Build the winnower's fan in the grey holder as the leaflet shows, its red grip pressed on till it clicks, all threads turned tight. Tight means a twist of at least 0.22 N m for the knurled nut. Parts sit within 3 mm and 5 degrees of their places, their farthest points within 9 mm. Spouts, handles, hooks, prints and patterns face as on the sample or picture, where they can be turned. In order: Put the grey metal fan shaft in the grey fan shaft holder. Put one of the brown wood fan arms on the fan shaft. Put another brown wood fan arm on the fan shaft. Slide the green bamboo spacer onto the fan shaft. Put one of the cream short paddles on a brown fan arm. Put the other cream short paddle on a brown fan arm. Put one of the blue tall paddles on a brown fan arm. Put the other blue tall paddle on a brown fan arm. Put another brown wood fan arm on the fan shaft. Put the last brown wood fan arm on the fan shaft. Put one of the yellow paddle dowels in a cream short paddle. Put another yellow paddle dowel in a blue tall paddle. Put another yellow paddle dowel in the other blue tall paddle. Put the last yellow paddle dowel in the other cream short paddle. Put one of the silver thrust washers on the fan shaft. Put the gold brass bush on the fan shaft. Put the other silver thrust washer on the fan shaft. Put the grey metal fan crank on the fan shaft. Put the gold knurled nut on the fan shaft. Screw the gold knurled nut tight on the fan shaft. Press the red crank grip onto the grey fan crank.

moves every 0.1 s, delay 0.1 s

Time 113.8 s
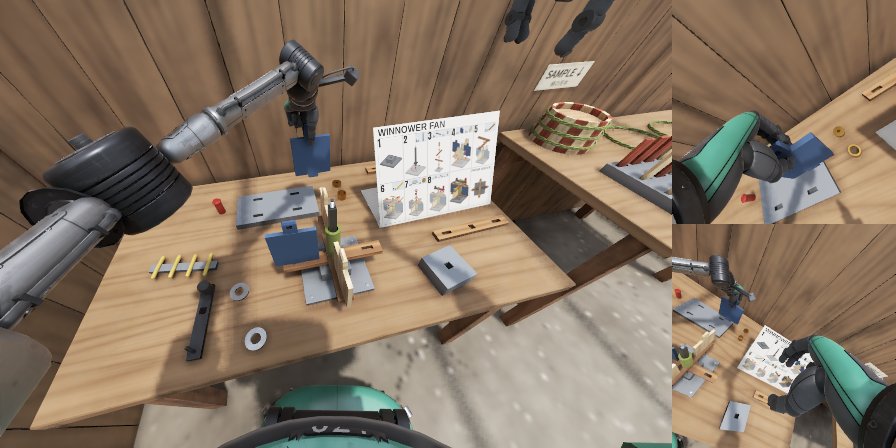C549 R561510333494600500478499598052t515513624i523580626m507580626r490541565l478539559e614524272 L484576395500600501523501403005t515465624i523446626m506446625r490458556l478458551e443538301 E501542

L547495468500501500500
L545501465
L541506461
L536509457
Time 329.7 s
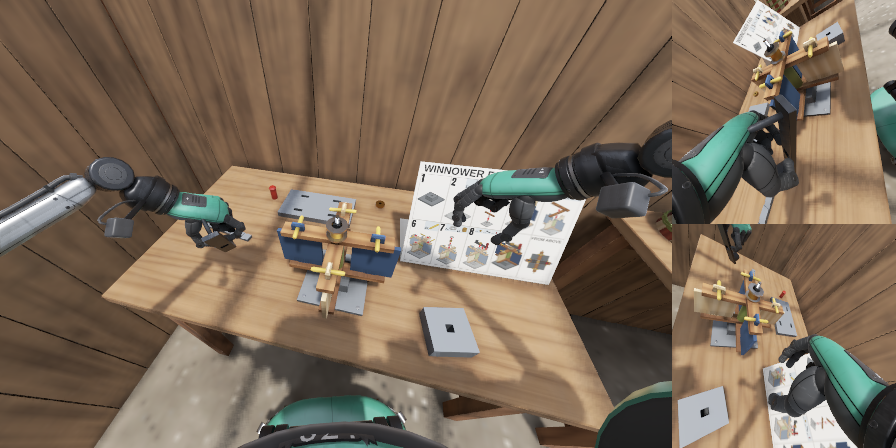C547 R567573319500600500431500573050t515514624i524579625m506579625r490540566l478539559e622564239 L439597328498600501408499461014t519474608i517435608m507455563r490457556l478458551e381555247 E497541

L536469494499481499500e500493507
L539473497500480500500
L541476500500480500500
L543478502500480499500
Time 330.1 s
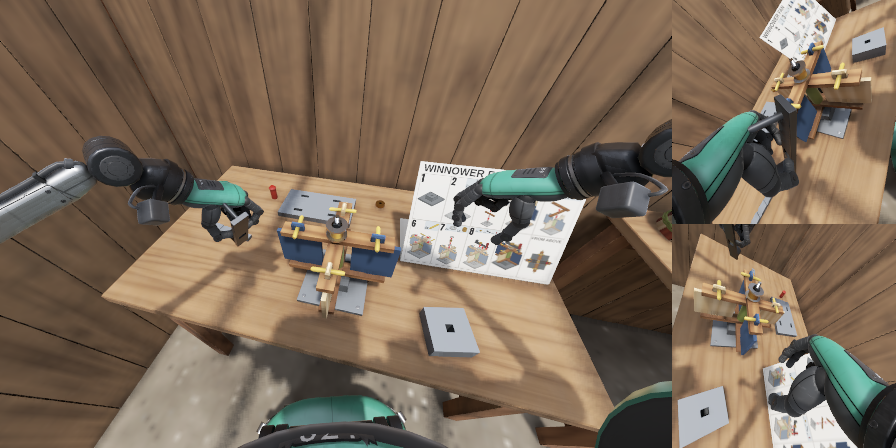C547 R567573319500600500431500573050t515514624i524579625m506579625r490540566l478539559e622564239 L454585326499600500422499437014t519474608i517435608m507455563r490457556l478458551e380552249 E497541

L544479503500480499500
L546481504500480500500t500479487
L548483505500479500500
L551486506500480500500
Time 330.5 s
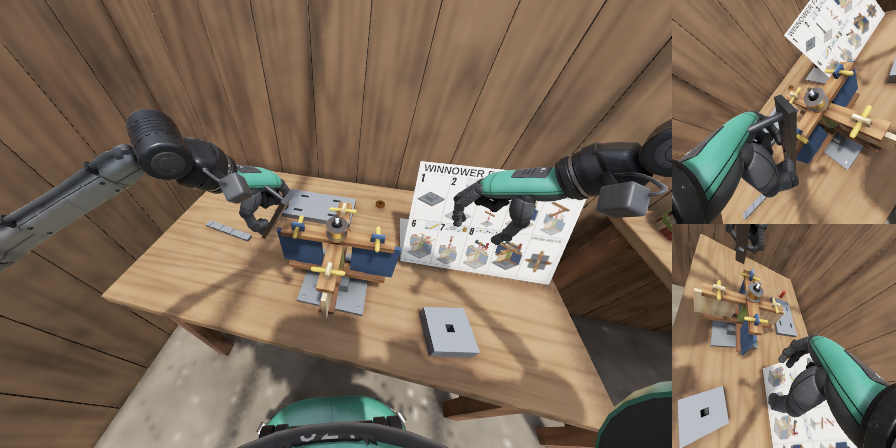C547 R567573319500600500431500573050t515514624i524579625m506579625r490540566l478539559e622564239 L472578328499600500443499418014t519474608i517435608m507455563r490457556l478458551e389556263 E497541

L553488507500480499500
L552491508500482500500
L548495508500484500500
L538502506501487500500
